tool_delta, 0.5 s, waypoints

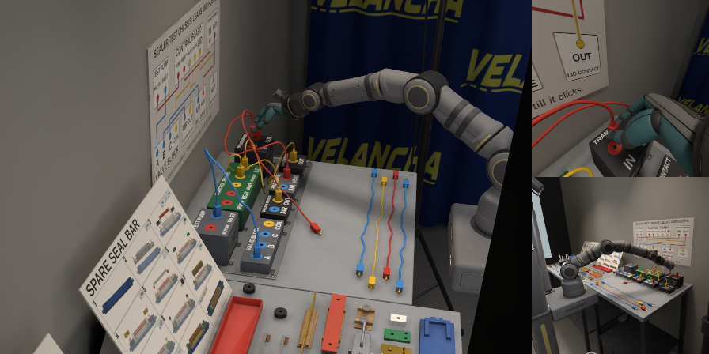R -2 829 1973, -68 72 -12, -18 -1 98, 3, tips 14 29 104, 13 51 105, 6 38 52. Base. Camera 969, 2 44 90, 100 -3 0

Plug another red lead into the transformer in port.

R495501507500501502497t503521492i504479491m500499501 B500500500
